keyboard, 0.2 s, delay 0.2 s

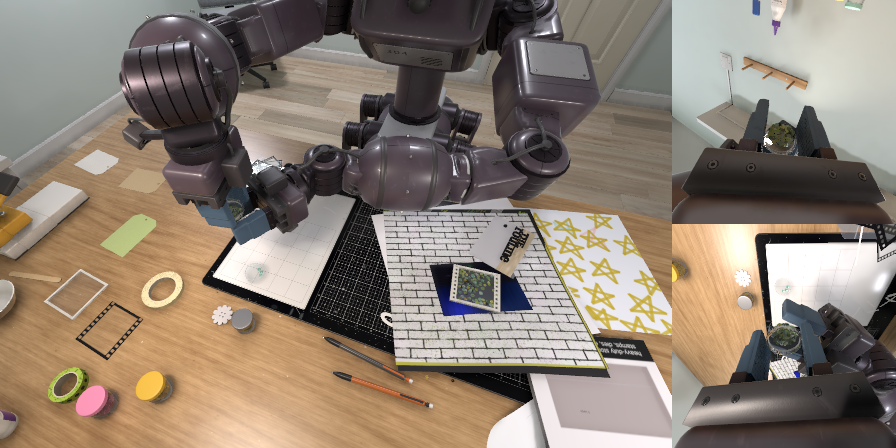R -163 321 293, -1 100 1, 19 -1 98, 38. L -163 359 293, -76 0 -65, 65 0 -76, 36. Camera 1272, -3 78 62, 100 3 0

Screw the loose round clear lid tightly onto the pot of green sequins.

R> x10 L> z22
